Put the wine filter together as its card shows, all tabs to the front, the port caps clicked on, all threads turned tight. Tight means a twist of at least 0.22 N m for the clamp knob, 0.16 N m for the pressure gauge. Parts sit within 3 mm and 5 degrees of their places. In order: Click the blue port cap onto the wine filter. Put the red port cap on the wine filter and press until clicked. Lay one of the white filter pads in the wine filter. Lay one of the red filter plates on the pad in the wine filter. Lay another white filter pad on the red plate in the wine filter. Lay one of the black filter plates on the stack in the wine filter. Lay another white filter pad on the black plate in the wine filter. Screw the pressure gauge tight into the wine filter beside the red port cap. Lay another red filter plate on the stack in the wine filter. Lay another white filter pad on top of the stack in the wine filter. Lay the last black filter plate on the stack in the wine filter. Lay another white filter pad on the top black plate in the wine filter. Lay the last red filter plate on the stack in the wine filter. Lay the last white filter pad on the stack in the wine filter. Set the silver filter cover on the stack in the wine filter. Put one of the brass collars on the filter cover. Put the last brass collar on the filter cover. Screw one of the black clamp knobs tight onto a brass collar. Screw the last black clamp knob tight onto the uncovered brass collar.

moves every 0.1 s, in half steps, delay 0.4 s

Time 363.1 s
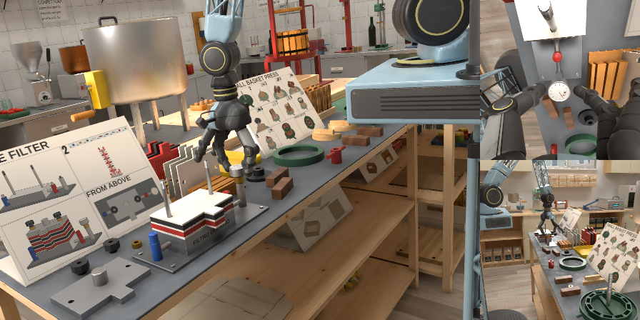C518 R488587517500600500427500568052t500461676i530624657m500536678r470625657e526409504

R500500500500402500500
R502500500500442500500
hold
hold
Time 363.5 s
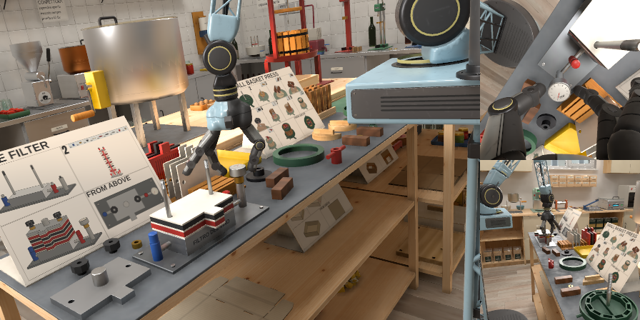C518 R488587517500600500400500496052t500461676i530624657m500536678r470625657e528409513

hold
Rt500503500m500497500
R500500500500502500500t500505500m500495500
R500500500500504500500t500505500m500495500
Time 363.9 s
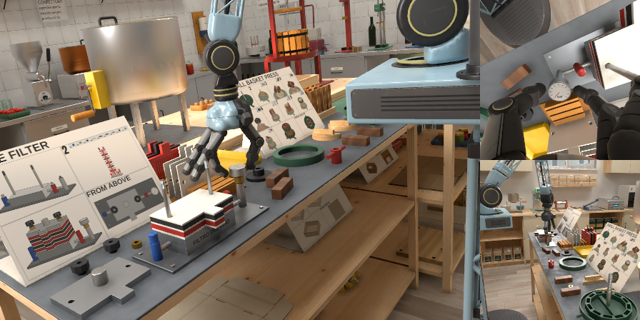C518 R488587517500600500408500461052t500461676i530624657m500536678r470625657e529410518

R500500500500510500500t500505500m500495500
R500500500500526500500t500505500m500496500
R500500500500548500500t500504499i500499501m500495499r500499501
R500500500500574500500t500510497i500495505m500485495r500495504
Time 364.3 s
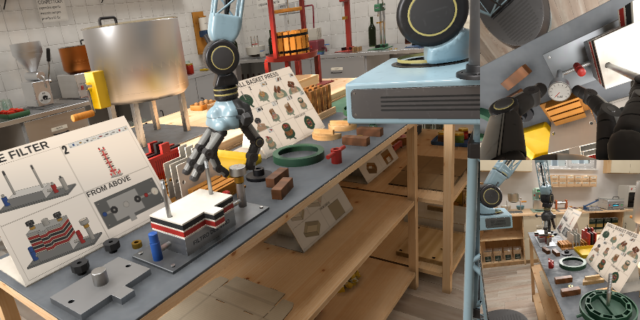C518 R488587517500600500408500462046t500463676i530624657m500533678r470625657e529410518

R500500500500596500500t500516495i500493506m500476491r500493506
R500498502500608500500i500493506r500493506
R500498502502610500500i500492506m500477493r500492506
R500498500502608500500i500492506m500478493r500492506
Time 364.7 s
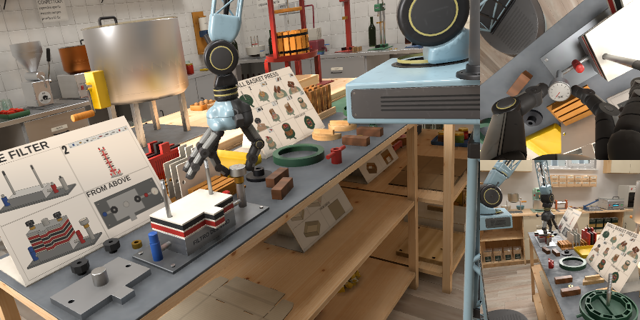C518 R488587517500600500401500485040t500467676i530624657m500530678r470624657e529410516

R500498500502608500500i500492506m500479493r500492506
R502498500500608500500t500514496i500492505m500479493r500492505
R502498500500608500500i500492505m500480494r500492505
R502498500500608500500t500513496i500494504m500481494r500493504
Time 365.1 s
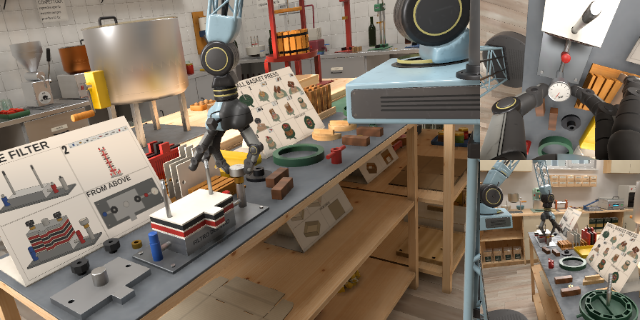C518 R488587517500600500418500557037t500468675i530615665m500528677r470615665e527409508

R502498500502610500500i500493504r500492504
R502498500502610500500t500512497i500495502
R502498498500608500500i500498501m500482495r500494503
R502498498500608500500i500498501r500494503
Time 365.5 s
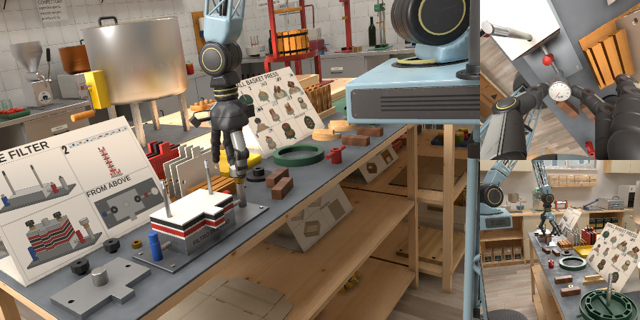C518 R488587517500600500482500598038t500468675i530606671m500529678r470606671e525410500

R502498498500608500500i500496502
R500500498502608500500i500497501m500483495
R500500498500608498500t500511497i500498501
R500500498500608498500i500498501m500484495
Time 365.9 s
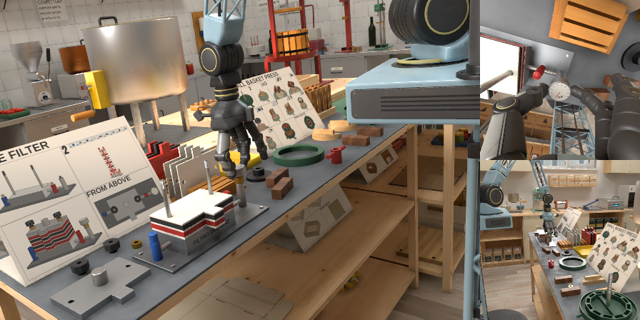C518 R488587517500600500557500582038t500468676i530601674m500529678r470598675e523411490

R500500498500608500500t500510497i500497501m500485495
R500500498502606500500i500498500
R500500498500604500500i500498500
R501500496500602500500
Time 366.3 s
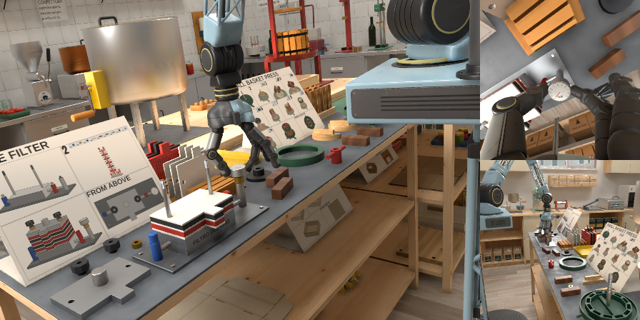C518 R488587517500600500598500519038t500468676i530598675m500529678r470595676e521414479

R500500498500600500500
R500500498500572498500
R498500498500532498500t500512497m500483495
R500498498500506500500
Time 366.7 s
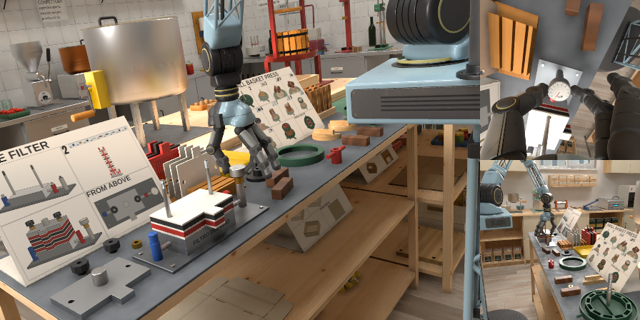C518 R489587517500600500584500446038t500467676i530594676m500529678r470595676e519418467

Rt500513497
Rt500512497m500485495
Rt500505499m500493498
R500500498500496500500t500500499m500501500
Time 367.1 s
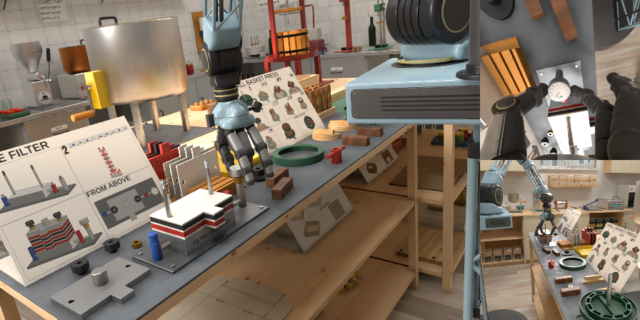C518 R488587517500600500555500416038t500467676i530594676m500528678r470595676e518422459

R500500498500494500500t500499500
Rm500501500
R500500500500486500500t500499500m500501500
R500500500500474500500t500499500i500502499m500503500r500502499
R502500500500450500500t500495500i500507497m500506500r500507497
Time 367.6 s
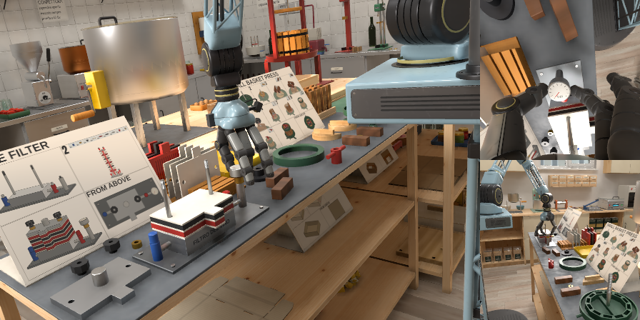C518 R489587517500600500555500416039t500466676i530594676m500529678r470595676e518421460

R502500502500424500500t500495500i500518490m500506500r500517491
R502498502500406500500t500495500i500520489r500518489
R502498502500400500500t500499500i500519488r500515490
R500498502500398500500t500501500i500514490r500513491
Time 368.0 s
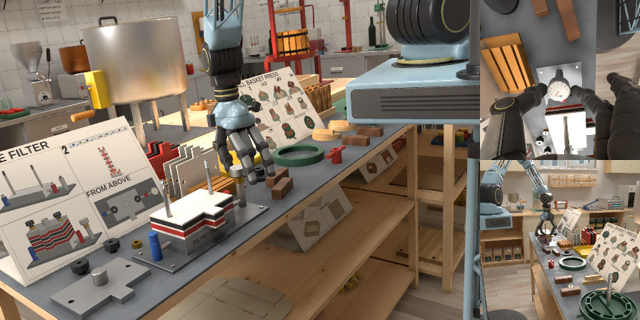C518 R488587516500600501563501422043t500464676i530594676m500530678r470595676e518420461

R500500502500394500500i500509493r500511491
R500500502498392500500i500505495
R500500502498390500500r500505496
R500500502500388500500i500501499
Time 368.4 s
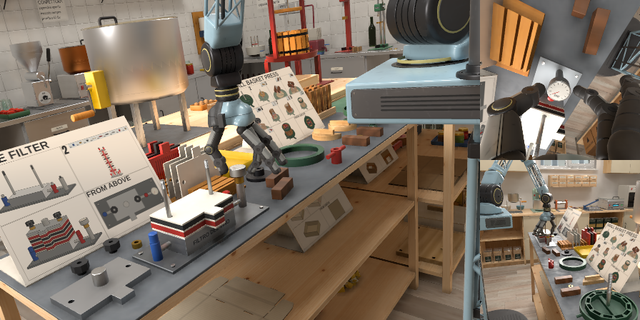C518 R489587517500600501596500472053t500460676i530615665m500536678r470613666e520416470

R500498502500388500500i500505496
R500498500500390500500i500505496
R500500502498390500500
R500500500498390500500
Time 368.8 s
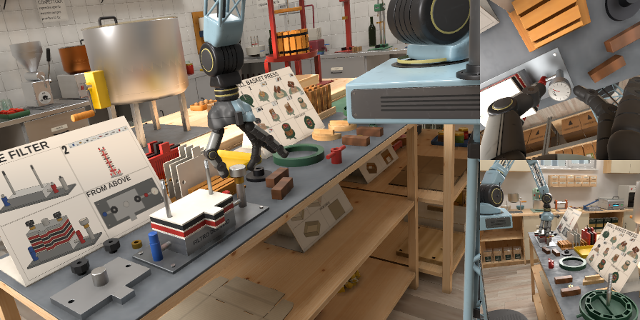C518 R489587517500600500588500547052t500461676i530621660m500536678r470624658e522413482

R500500502498390500500
R500498500500390500500
R500500500500390500500
R500500500498390500500
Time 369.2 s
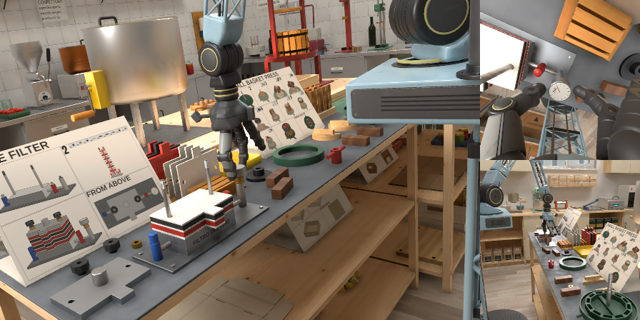C518 R488587517500600501527499596052t500461676i530624657m500536678r470625657e524411492

R500500500498390500500
R500500500498388500500
R500500498500388500500
R500500500500390500500
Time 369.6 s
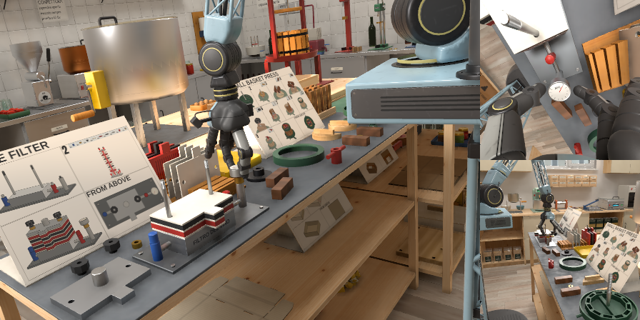C518 R488587517500600501459499591052t500461676i530623658m500536678r470625657e526410501

R500500500498390500500
R502500500498404500500
R502500500500444500500
R500500500500480500500
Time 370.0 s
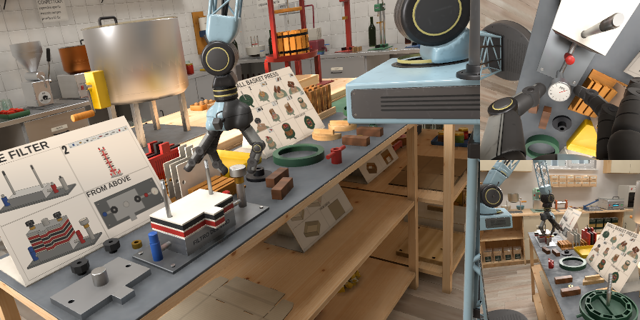C518 R488587517500600501403500524052t500461676i530623658m500536678r470625657e527409510

hold
R500500500
Rt500502500m500498500
R502498498500504500500t500505500m500495500
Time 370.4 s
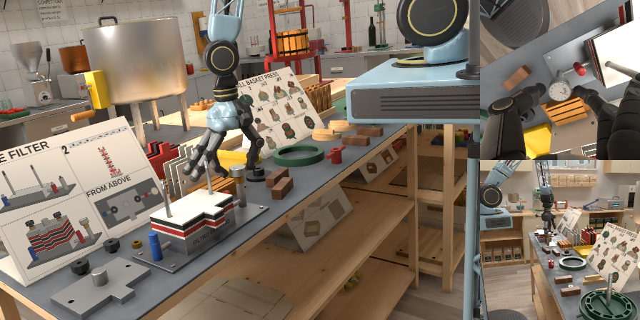C518 R488587517500600500407500463052t500461676i530623658m500536678r470625657e529410517

hold
R500500502500504500500t500505500m500495500
R500500500500510500500t500505500m500495500
R500500500500530500500t500502500m500497500
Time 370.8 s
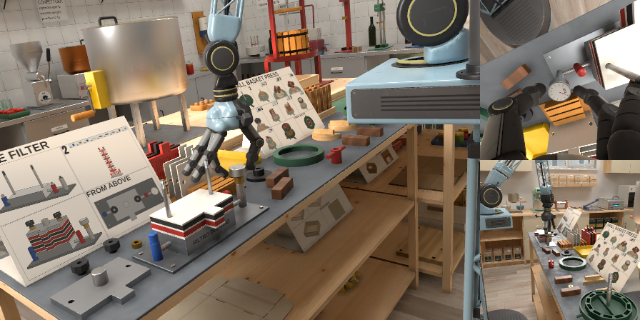C518 R488587517500600500408500460052t500461676i530623658m500536678r470625657e529410518

R500500500500554500500t500510498i500499501m500485496r500497502
R500500500500580500500t500517495i500495504m500474491r500493506
R500500502500600500500t500517494i500491507m500474490r500492506
R500500502502608500500t500517495i500491507m500476492r500492506
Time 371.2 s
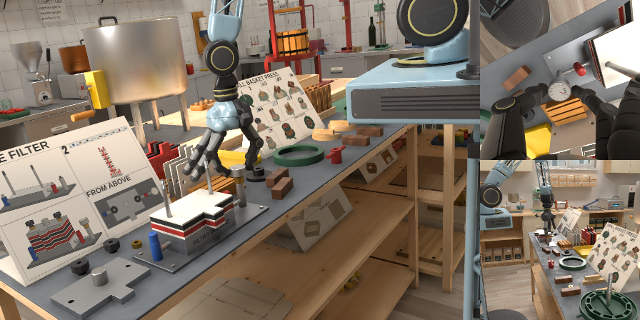C518 R488587517500600500407500463042t500466676i530623658m500531678r470625657e529410517

R500500500502610500500t500514496i500492506m500480493r500492506
R500500500502608500500t500513497i500492505m500482495r500492505
R500500502500608500500t500512497i500492505m500483495r500492505
R502500500500608500500t500511497i500492505r500492505
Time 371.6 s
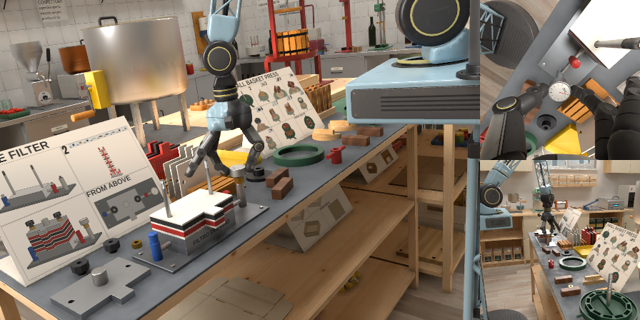C518 R488587517500600500401500516037t500468676i530618663m500528678r470619662e528410512

R502500500500608500500i500492505m500484495r500492505
R502500500502608500500i500493504m500485496r500492505
R502500500500608500500t500510498r500492504
R502500500500608500500m500486496r500494503
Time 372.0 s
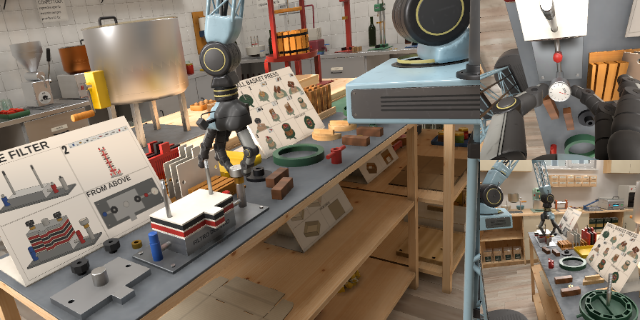C518 R488587517500600500434500575037t500468676i530609669m500528678r470610668e526410503

R502500500500608500500i500498501r500496502
R502500498502608498500i500498501m500487496r500497501
R500500498500610498500t500509498i500498501
R500500498500610500500m500488497
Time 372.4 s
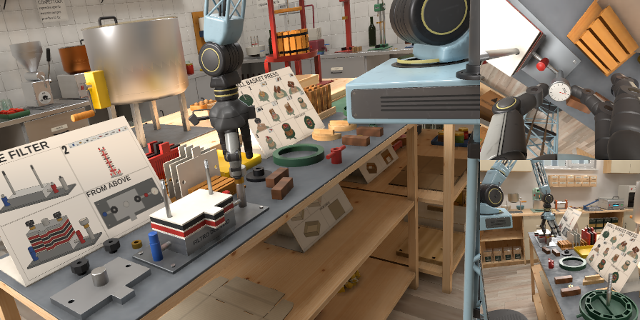C518 R488587517500600500515500599038t500468676i530600674m500529678r470600674e524410495

R502500498502608500500t500508498i500498500
R502500498502608498500m500488497
R501502496500608498500i500498500m500489497
R500500498500604500500t500508498i500498501
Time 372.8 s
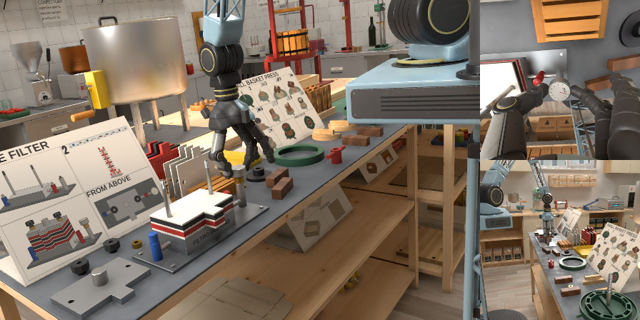C518 R488587517500600500580500559038t500468676i530598675m500529678r470595676e522412484

R501500496500600500500
R501502496500598500500m500490497
R500502498500596500500
R500500498500566500500
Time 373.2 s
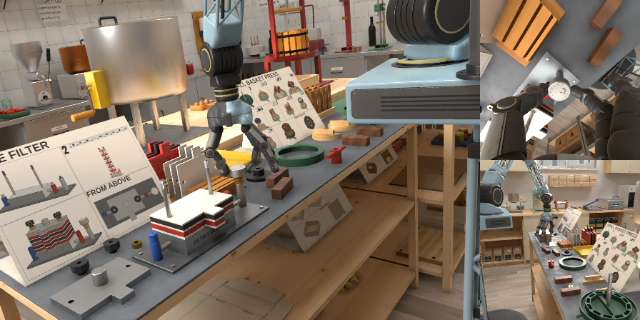C518 R489587517500600500600500495038t500467676i530596675m500529678r470595676e520416472

R500500498500530498500
Rm500489497
Rt500509498m500488497
R500500498t500508498m500490497
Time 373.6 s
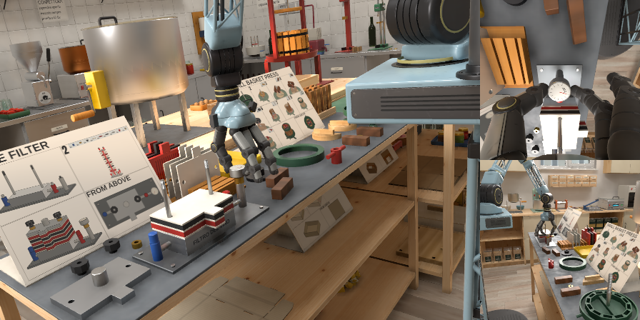C518 R489587517500600500566500425038t500467676i530594676m500529678r470595676e518420462

R500500498500496500500t500503499m500496499
Rt500499500m500501500
R500500498500494500500
R500500498500494500500m500501500
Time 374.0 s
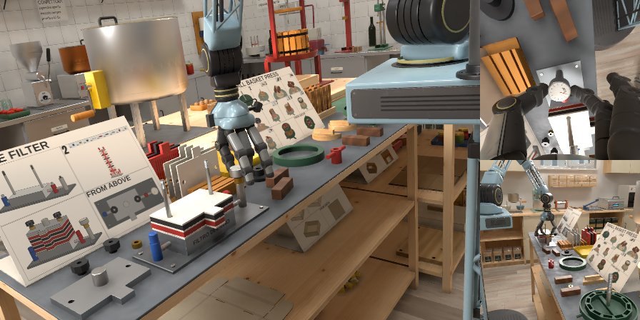C518 R489587517500600500554500416038t500467676i530594676m500528678r470595676e518422459

R500500500500486500500t500499500m500501500
R500500500500472500500t500498500m500503500
R500500500498446500500t500494500i500507497m500507500r500507497
R502500500498420500500i500517491m500506500r500518490
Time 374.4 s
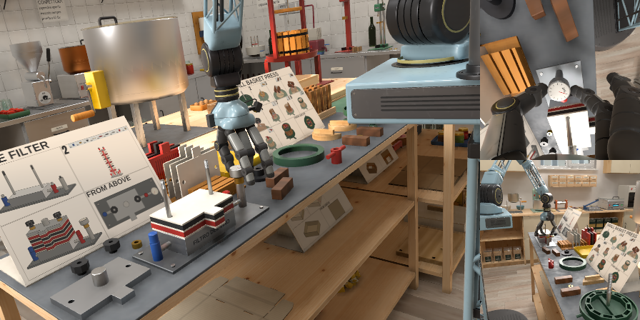C518 R489587517500600501556500417041t500465676i530594676m500530678r470595676e518422459

R502500502500402500500i500517491r500520488
R502500502500396500500t500500499i500516490r500518488
R502500502500394500500t500501500i500514490r500513491
R500498502500392500500i500511491r500509493
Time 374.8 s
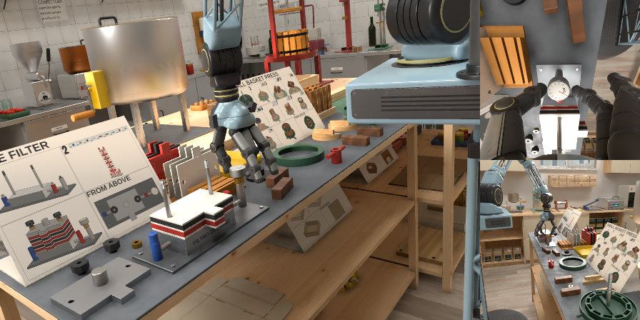C518 R488588516500600500572500430046t500463676i530595676m500532678r470596676e518420462

R500498502500392500500t500501500i500508493r500506495
R500498502498392500500i500504496
R500500502498390500500i500505496r500505496
R500500502498390500500
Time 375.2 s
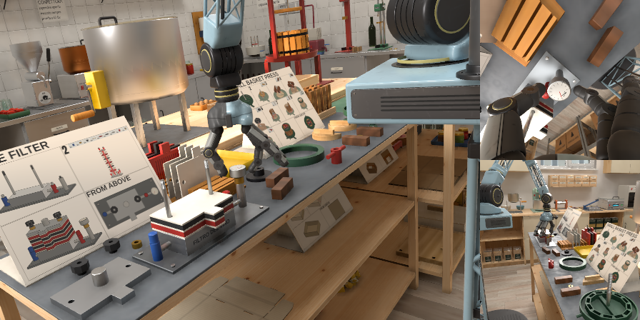C518 R489588517500600501600500505053t500461676i530618663m500536678r470621660e520415474

R500500500500414502500r500503497
R500500500500456502500
hold
hold
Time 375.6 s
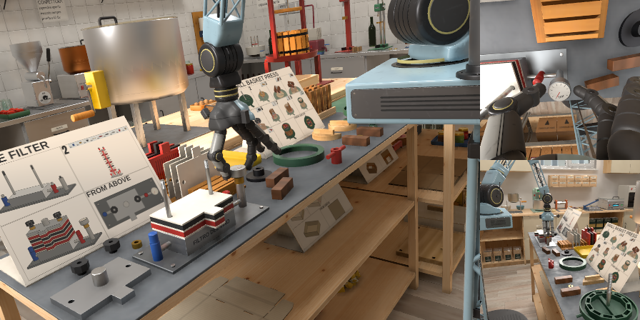C518 R488588517500600501574499567052t500461676i530621660m500536678r470622659e522412485

Rt500502500m500498500
R500500500500504500500t500505500m500495500
R500500500500506500500t500505500
R500500500500510500500t500505500m500495500
